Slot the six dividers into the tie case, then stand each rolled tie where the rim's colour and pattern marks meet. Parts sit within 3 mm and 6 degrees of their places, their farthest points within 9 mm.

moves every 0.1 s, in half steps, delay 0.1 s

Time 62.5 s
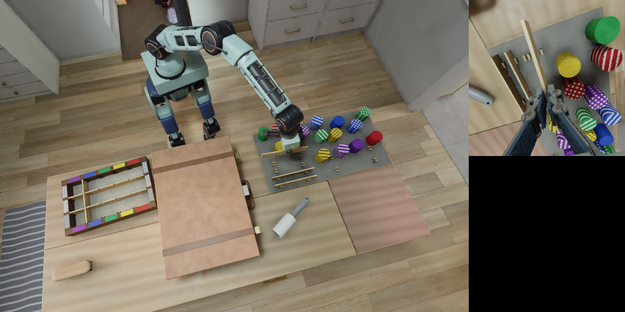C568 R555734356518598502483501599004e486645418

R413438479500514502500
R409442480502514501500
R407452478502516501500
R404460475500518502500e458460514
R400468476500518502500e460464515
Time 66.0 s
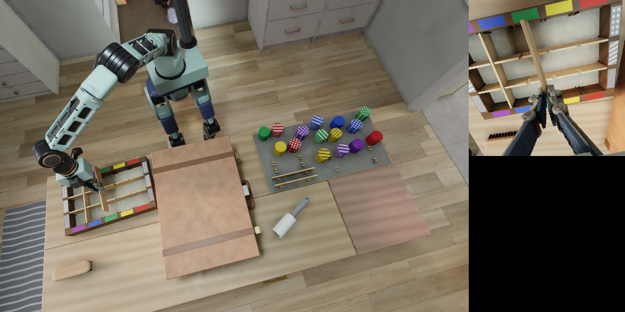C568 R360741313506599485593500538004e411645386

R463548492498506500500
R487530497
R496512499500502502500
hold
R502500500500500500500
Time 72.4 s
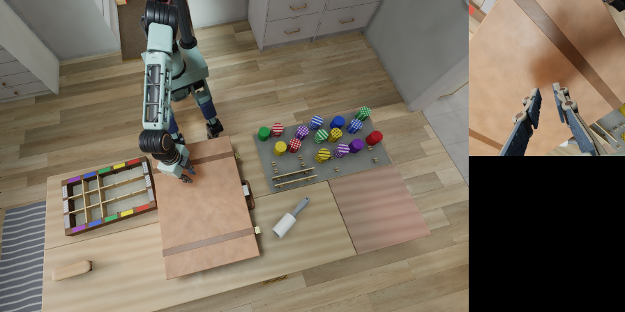C568 R458720322517598496527500596024e448625409

B504518500
B505523501
B507527501
B508531501
B508533500
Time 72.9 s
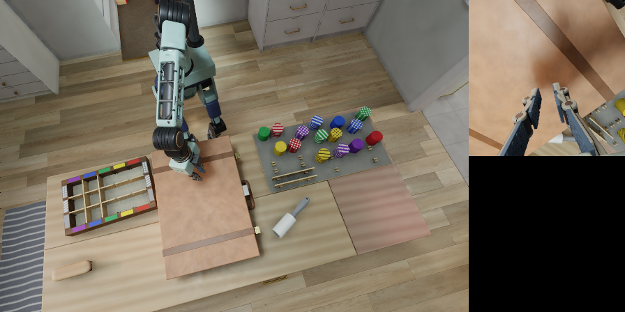C568 R468720324517598496527500596024e459625411

B508534500
B508535501
B508535501
B508533501
B508531501
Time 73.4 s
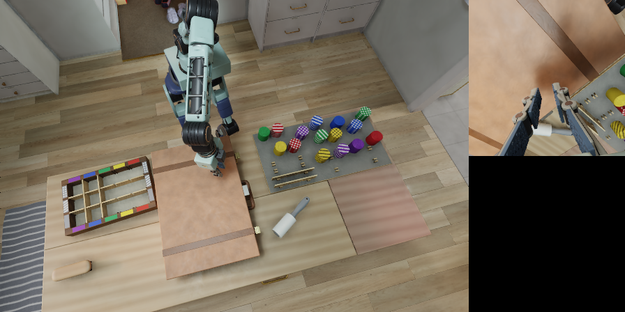C568 R488720329517598496527500596024e478625416

B507528500
B506524500
B505519500
B503514501
B502508500
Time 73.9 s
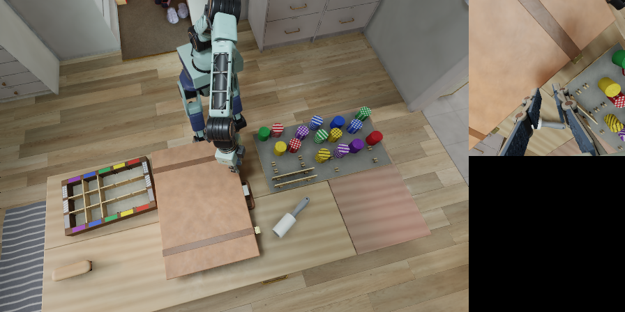C568 R503720332517599496527500596024e493625419

hold
hold
hold
hold
hold
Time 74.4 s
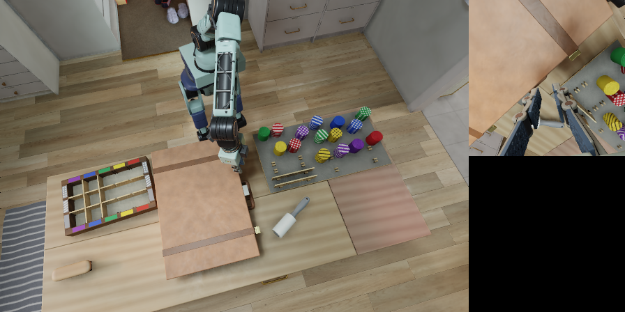C568 R505720332517598496527500596024e495625419

hold
R504500501
R523506503500496500500
R546512506500492500500
R572520508500488500500
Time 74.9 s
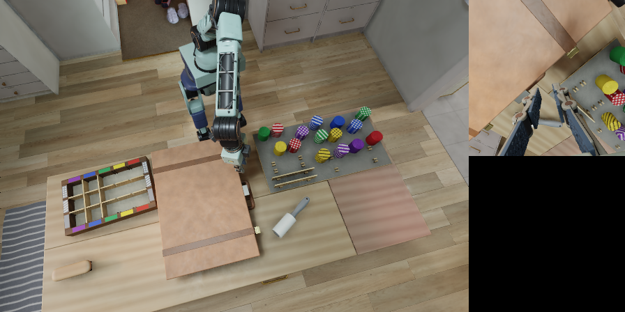C568 R508720333517598496525500597024e495625419

R591524510500484500500
R599526512500478500500
R601528511500474500500
R599532512498470500500
R599536512498468499500e543536490
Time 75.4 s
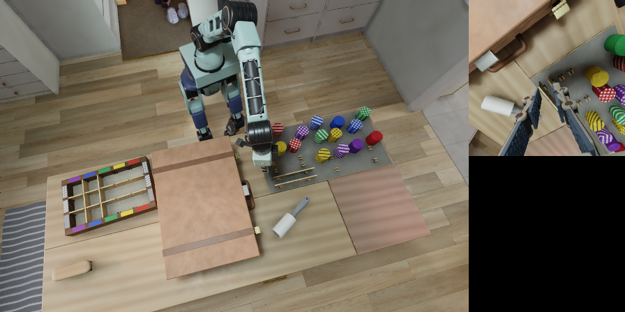C568 R534727335517599500505500600024e504630418

R593542511500470498500
R591550512500472500500
R578560509500478500500
R563566508500484498500
R538560506500490498500
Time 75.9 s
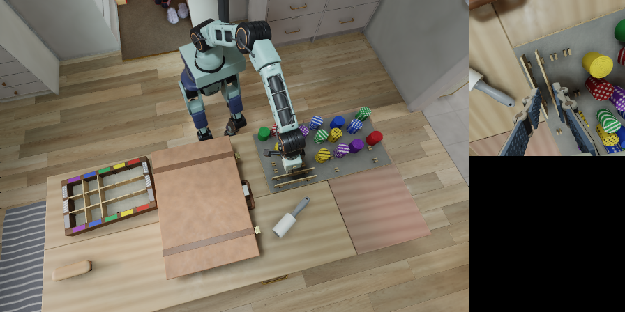C568 R558741338516599504480499598024e515643413

R517546502500494498500
R506524501
hold
R498500500
hold
